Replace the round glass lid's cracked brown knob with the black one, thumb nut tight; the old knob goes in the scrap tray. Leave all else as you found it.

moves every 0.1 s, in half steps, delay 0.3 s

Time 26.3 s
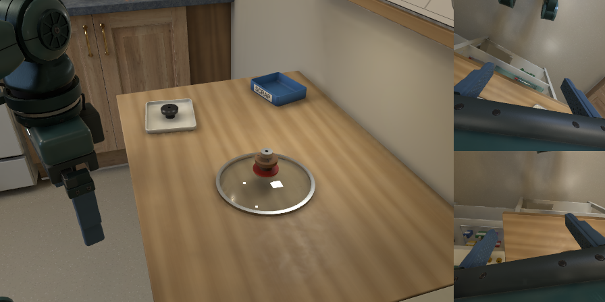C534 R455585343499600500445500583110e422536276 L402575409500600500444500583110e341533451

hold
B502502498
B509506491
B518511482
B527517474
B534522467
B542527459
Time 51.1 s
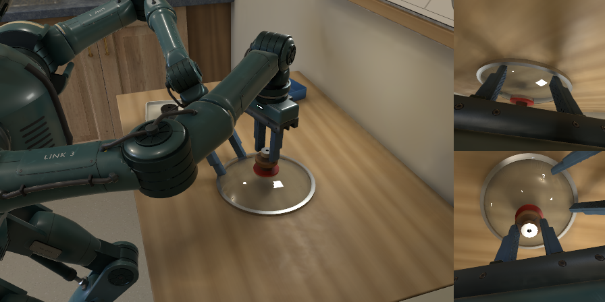C534 R519622424500600500442500581034e478579363 L503637435545583468556501583070e450567518

R500500500500612500500
R501500499500616500500
R503502500500616500500
R501502501500616500500
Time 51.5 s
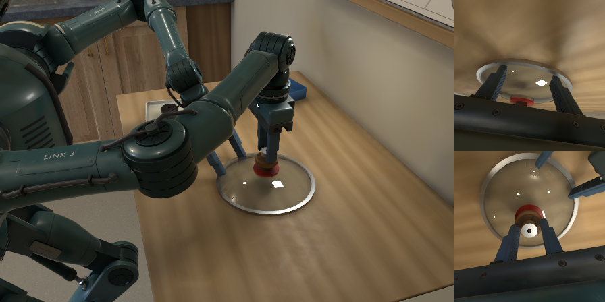C534 R520622424500600500480500598034e478579362 L503637435545583468556501583070e450567518

R501502501501618501500
R500500500501614501500
R501502499501616501500
R501502499499616501500
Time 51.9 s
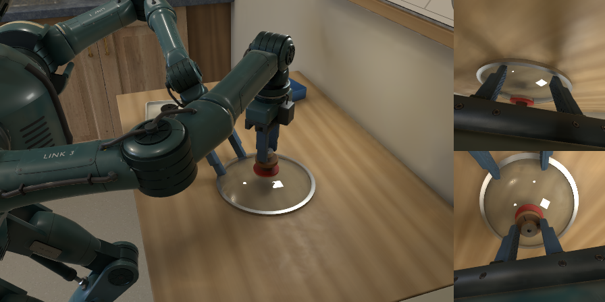C534 R520622424500600500559500581034e478579362 L503637435545583468556501583070e450567518

R503502500499618501500
R501500501500616500500
R501500501500616500500
R501502499500614500500
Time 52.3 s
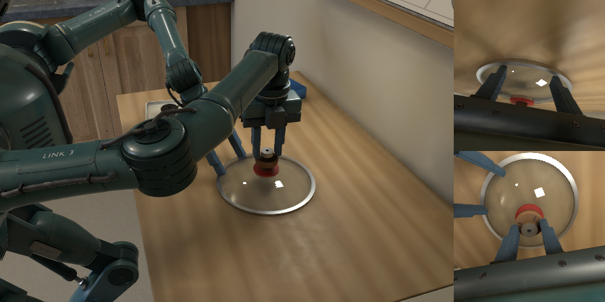C534 R520622424500600500599500510034e478578362 L503637435545583468556501583070e450567518

R500502500500616500500
R500500500500616500500e499490499
R503500500501616501500
R503502500501616501500
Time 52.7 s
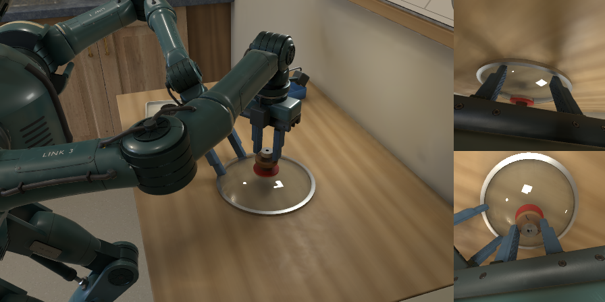C534 R520622424500600500575500433034e478578362 L503637435545583468556501583070e450567518

R503502500500616500500
R500502500500618500500
R500502500500618500500
R501502499500616503500
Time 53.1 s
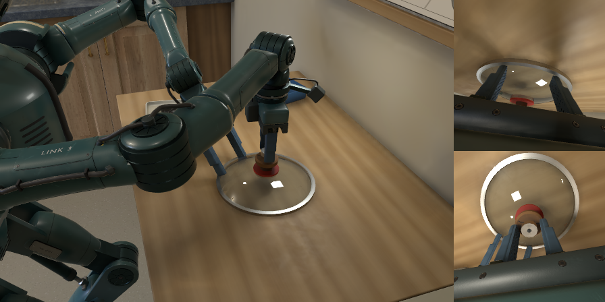C534 R520622424500600500501500400034e478577362 L503637435545583468556501583070e450567518

R501500501501616501500
R501500501500618500500
R503500500500616500500
R503502500501608501500
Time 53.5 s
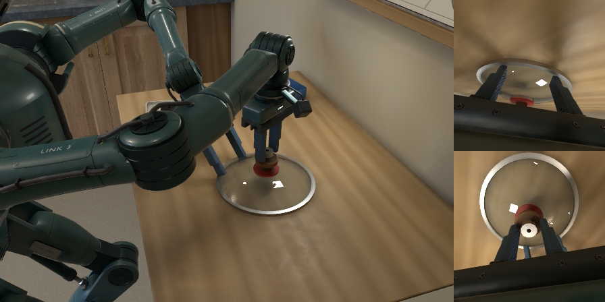C534 R519622424500600500426500432034e478576362 L503637435545583468556501583070e450567518

R501502499501570501500
R500502500499528501500
R500502500499506501500
R501502501
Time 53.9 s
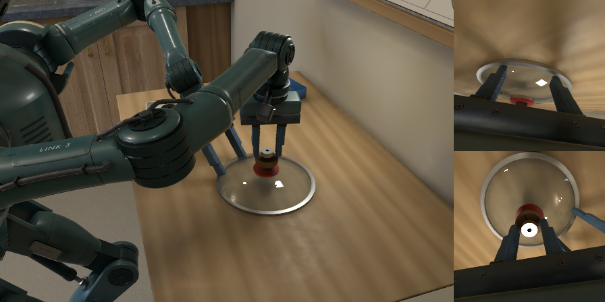C534 R520622424500600500400500504034e477575362 L503637435545583468556501583070e450567518

hold
R501502501500498500483
hold
hold
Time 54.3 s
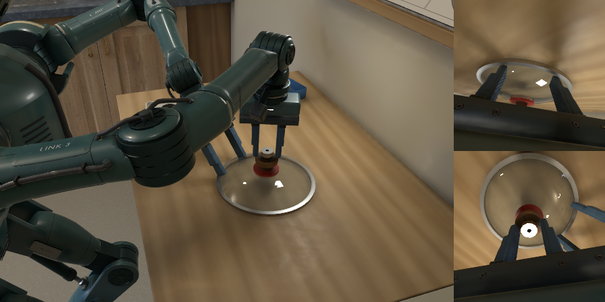C534 R520622424500600500401500510034e477575362 L503637435545583468556501583070e450567518

hold
R500500500500492500500
R500500500500454500500
R500500500500412500490
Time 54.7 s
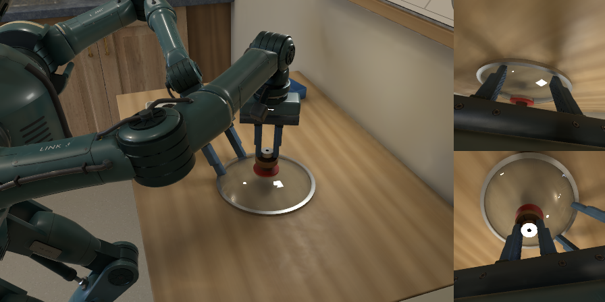C534 R520622424500600500400500509024e477575362 L503637435545583468556501583070e450567518

R500500500500388500500
R501500499500384500500
R501500499500384500500
R501500499500384500500
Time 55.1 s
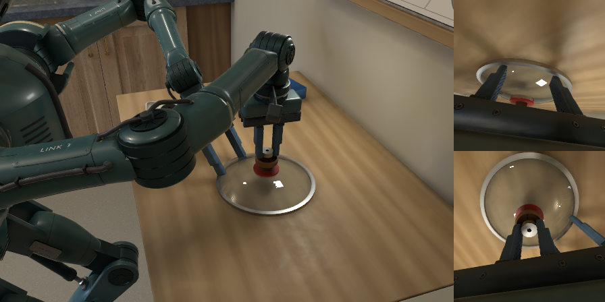C534 R520622424500600500405500468024e478575362 L503637435545583468556501583070e450567518

R501500499500384500500
R501500499500384500500
R501500501500384500500
R501500501501384499500
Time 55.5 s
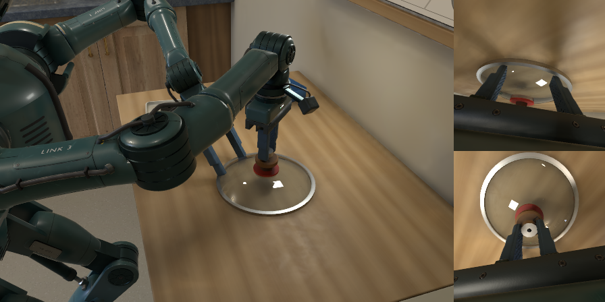C534 R519622424500600500460500408024e478576362 L503637435545583468556501583070e450567518

R501500501501384499500
R501500501500384500500
R501500501500382500500
R501500501500382500500
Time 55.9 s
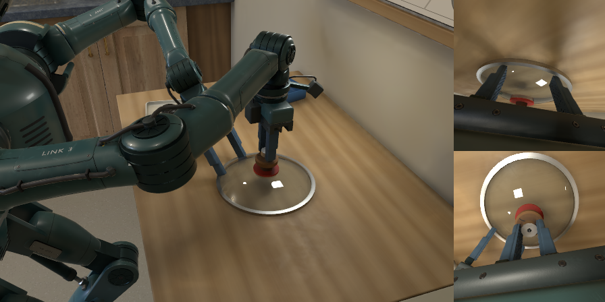C534 R519622424500600500541500409024e478577362 L503637435545583468556501583070e450567518

R500500500501384499500
R500500500501384499500
R500500500500384500500
R500500500499384499500
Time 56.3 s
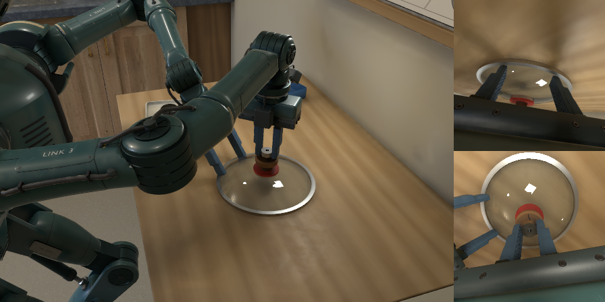C534 R520622424500600500595500470024e478578363 L503637435545583468556501583070e450567518

R500500500499384499500
R500500500500382500500
R500500500500384500500
R500500500500384500500
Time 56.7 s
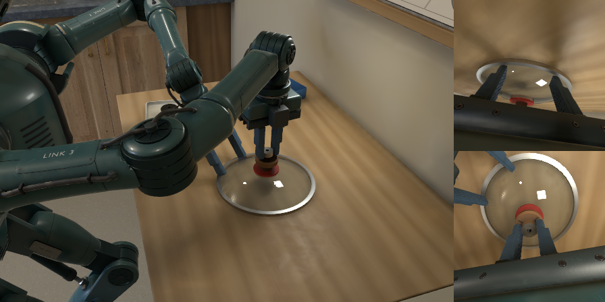C534 R520621424500600500587500550024e478578362 L503637435545583468556501583070e450567518

R500500500500384500500
R500500500500384500500
R500500500500384500500
R500500500500392500510
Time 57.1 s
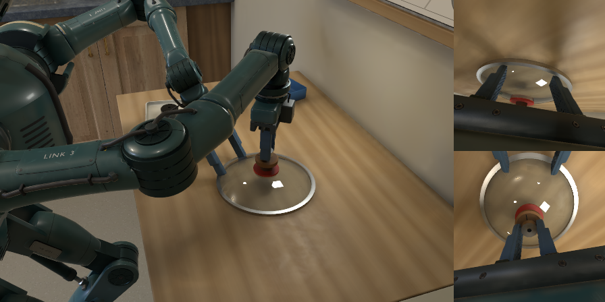C534 R520621424500600500521500598024e478579362 L503637435545583468556501583070e450567518

R500500500500428500500
hold
hold
R501502499500508500500
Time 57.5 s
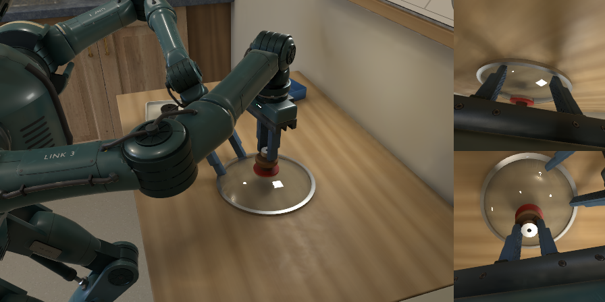C534 R520621424500600500446500584030e478579363 L503637435545583468556501583070e450567518

R501502499500546500500
R503502500500588500500
R503502500500612500500
R501502501500616500500
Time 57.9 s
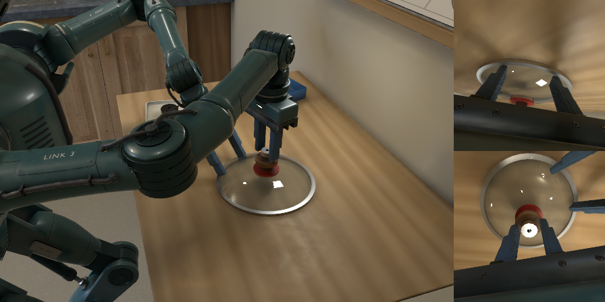C534 R519621424500600500446500584034e478579362 L503637435545583468556501583070e450567518

R500502500501618501500
R501502501501616501500
R503502500501616501500
R501502501499616501500
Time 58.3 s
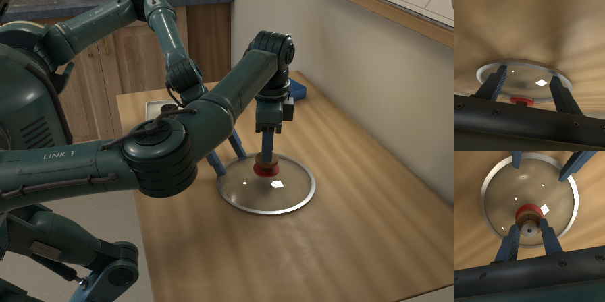C534 R520621424501600500521500598034e478579362 L503637435545583468556501583070e450567518

R500500500499616501500
R500500500500616500500
R501502499500616500500
R501502499501614501500
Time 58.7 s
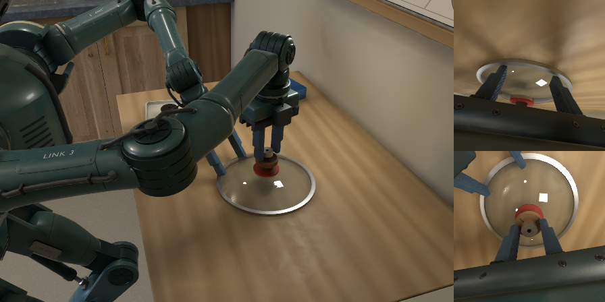C534 R520621424500600500587500550034e478579363 L503637435545583468556501583070e450567518

R501502501501616501500
R503502500500618500500e499490499
R503502500500618500500
R500500500500616500500
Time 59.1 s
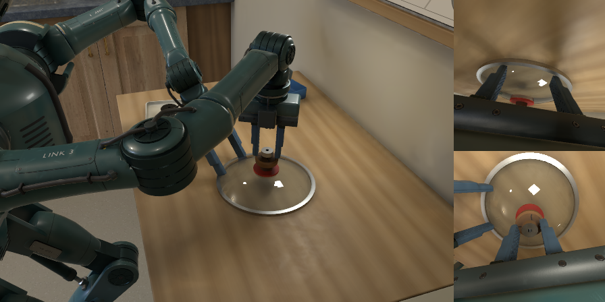C534 R519621424500600500595500470034e478578362 L503637435545583468556501583070e450567518

R500502500500616500500
R503502500500616500500
R503502500501616501500
R501500499500616503500
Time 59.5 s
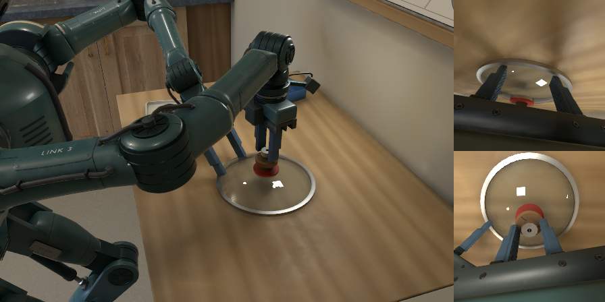C534 R519622424500600500541500409034e478577362 L503637435545583468556501583070e450567518

R501500499500618503500
R501502501500616500500
R501502501500618500500
R500502500500616500500
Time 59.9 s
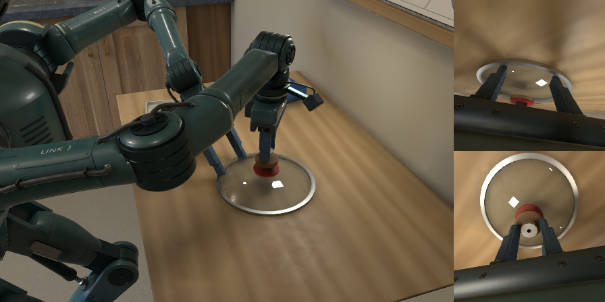C534 R520621424500600500460500408034e478576362 L503637435545583468556501583070e450567518

R503500500500616500500
R503502500501608501500
R501502501501570501500
R500502500
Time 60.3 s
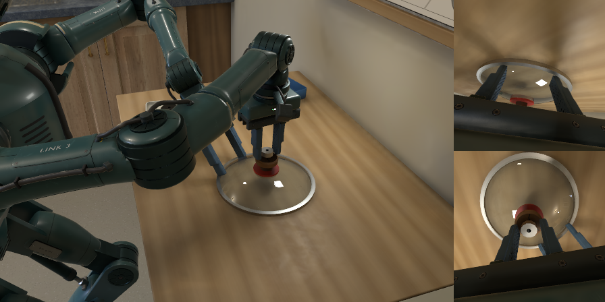C534 R519622424501600500405501468034e478575362 L503637435545583468556501583070e450567518

R500500500499504501500
hold
hold
R501502501500500500484
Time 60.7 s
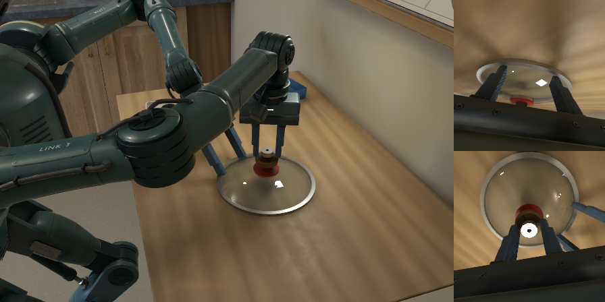C534 R520622424500600500400500509034e477575362 L503637435545583468556501583070e450567518

hold
hold
hold
R500502500500492500500
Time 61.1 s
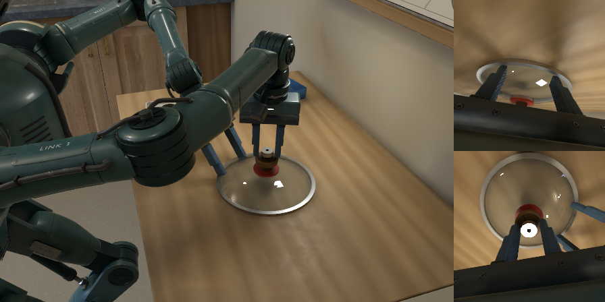C534 R519622424500600500400500510027e477574362 L503637435545583468556501583070e450567518

R500502500500454500492
R500502500500412500500
R500502500500388500500
R500502500500382500504
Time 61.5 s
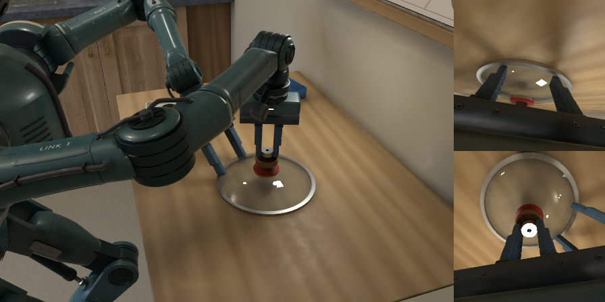C534 R520622424500600500400500504023e477574362 L503637435545583468556501583070e450567518

R500502500500384500500
R500502500500382500500
R500502500500384500500
R500502500500384500500
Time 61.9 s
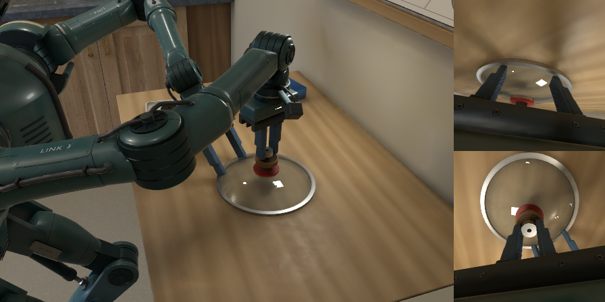C534 R520621424500600500426500432022e478575362 L503637435545583468556501583070e450567518

R500502500500384500500
R500502500500382500500
R500502500499384499500
R500502500501384499500
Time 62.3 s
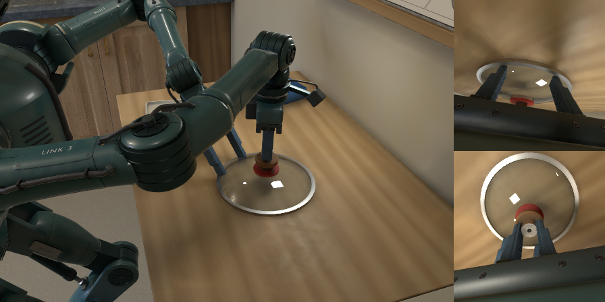C534 R520621424500600500501500400022e478576362 L503637435545583468556501583070e450567518

R500502500500382500500
R500502500500384500500
R500502500500384500500
R500502500500384500500
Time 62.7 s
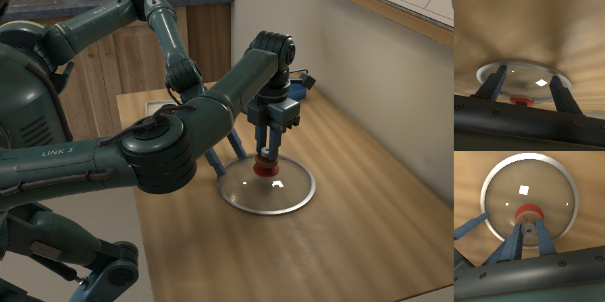C534 R520621424500600500574500433022e478577362 L503637435545583468556501583070e450567518

R500502500500382500500
R500502500500382500500
R500502500500384500500
R500502500500384500500
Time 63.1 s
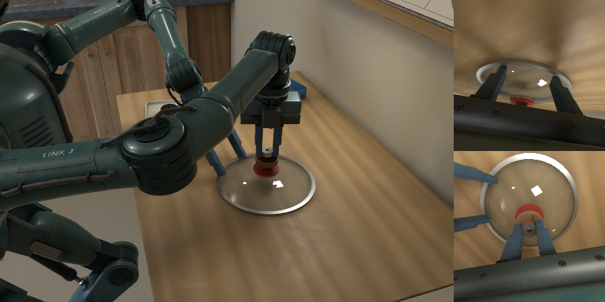C534 R520621424500600500599500511022e478578362 L503637435545583468556501583070e450567518

R500502500501384499500
R500502500501384499500
R500502500500382500500
R500502500500382500500
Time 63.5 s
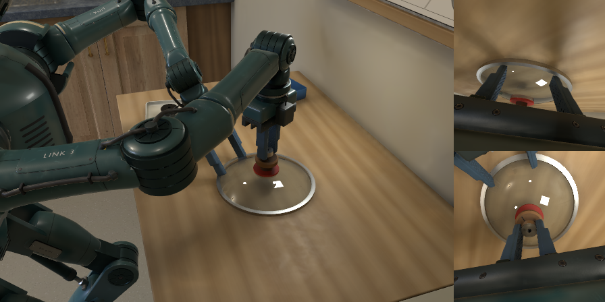C534 R520621424500600500560500580022e478578363 L503637435545583468556501583070e450567518

R500502500500384500500
R500502500500392500512
R500502500500428500500
hold
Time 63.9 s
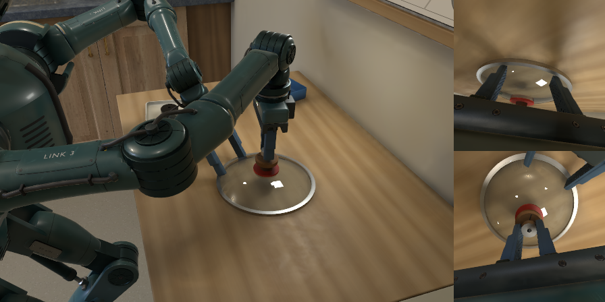C534 R520621424500600500480500598022e478579362 L503637435545583468556501583070e450567518

hold
R503500500500508500500
R503500500500546500500
R503502500500590500500
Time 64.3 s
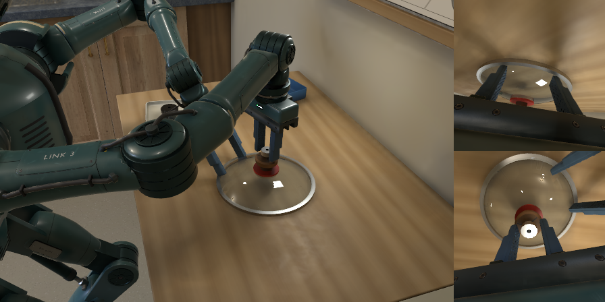C534 R519621424500600500442500581034e478579362 L503637435545583468556501583070e450567518

R500502500500612500500
R500502500500616500500
R501500499500616500500
R503502500501616501500
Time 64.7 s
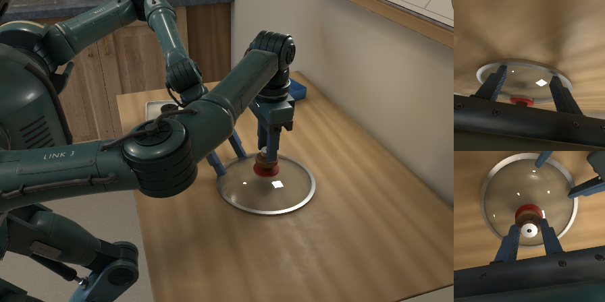C534 R520621424500600500480500598034e478579362 L503637435545583468556501583070e450567518

R503502500501616501500
R501502501500616503500
R500500500499616501500
R500500500500616500500
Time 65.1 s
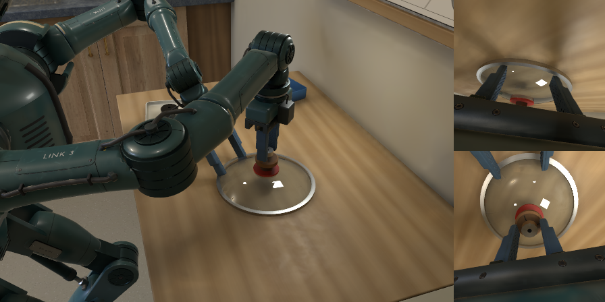C534 R520621424500600500559500581034e478579362 L503637435545583468556501583070e450567518

R501502499500616500500
R503502500500616500500
R501502501500616500500
R501500501500618500500
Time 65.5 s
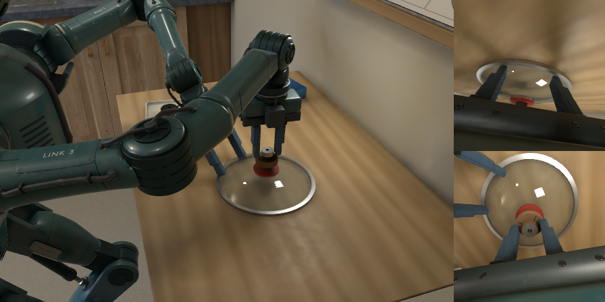C534 R519621424500600500599500510034e478578362 L503637435545583468556501583070e450567518

R501500499501616501500
R501500499501616501500e500488500
R500502500500616500500
R501502501500616500500
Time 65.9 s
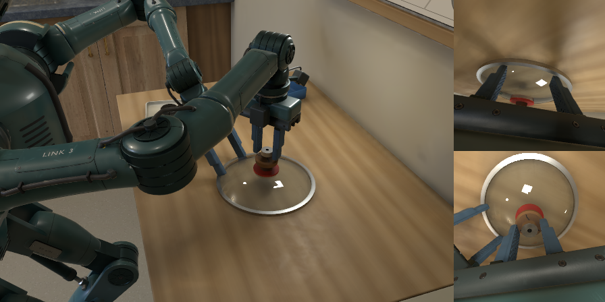C534 R520621424500600500574500433034e478578362 L503637435545583468556501583070e450567518

R501502501500616500500
R503500500501616501500
R500500500501616501500
R501502499500616503500
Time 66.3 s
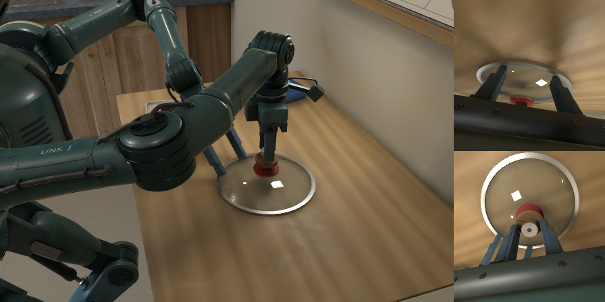C534 R519621424500600500501500400034e478576362 L503637435545583468556501583070e450567518

R503502500499616501500
R503502500500616500500
R501502501500616500500
R500502500501610501500
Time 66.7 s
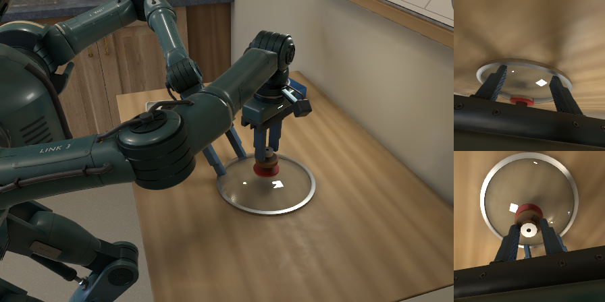C534 R520621424500600500426500433034e478575362 L503637435545583468556501583070e450567518

R500500500501568501500
R501500499500526500500
hold
hold
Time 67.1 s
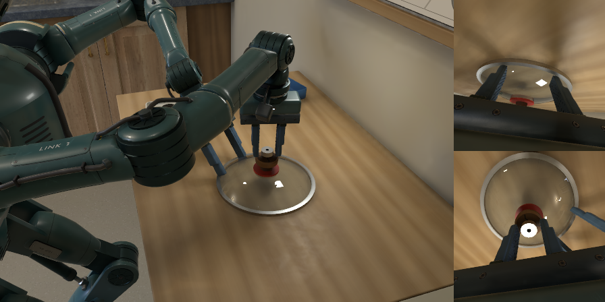C534 R519621424500600500400500505034e477574362 L503637435545583468556501583070e450567518

R501502501499500501483
hold
hold
hold
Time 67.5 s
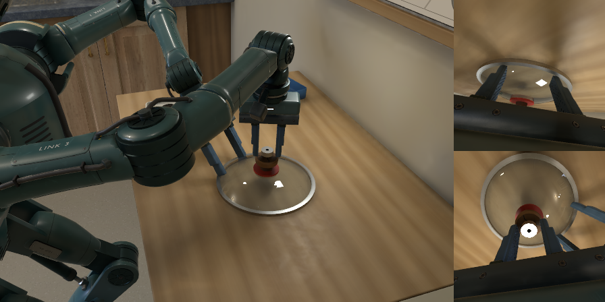C534 R520621424501600500400501509034e477574362 L503637435545583468556501583070e450567518

R500502500500492500500
R500502500500452500500
R500502500500410500490
R500502500500388500500
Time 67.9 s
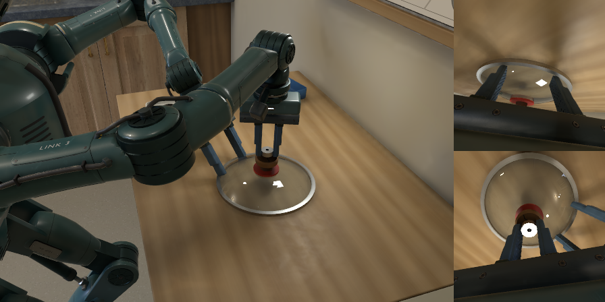C534 R520621424500600500400500509024e477574362 L503637435545583468556501583070e450567518

R500502500500386500500
R501502499500384500500
R501502499500384500500
R501502499500384500500
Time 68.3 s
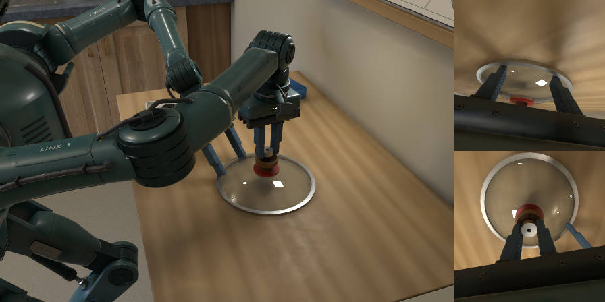C534 R520621424500600500414500449024e478575362 L503637435545583468556501583070e450567518

R501502499500384500500
R501502499500382500500
R501502501500382500500
R501502501500386500500
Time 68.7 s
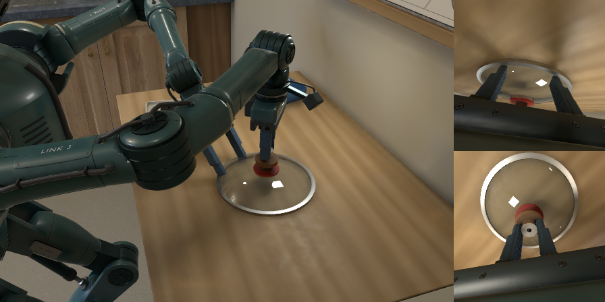C534 R519621424500600500480500402024e478576362 L503637435545583468556501583070e450567518

R501502501501384499500
R501502501501384499500
R501502501500382500500
R501502501500384500500
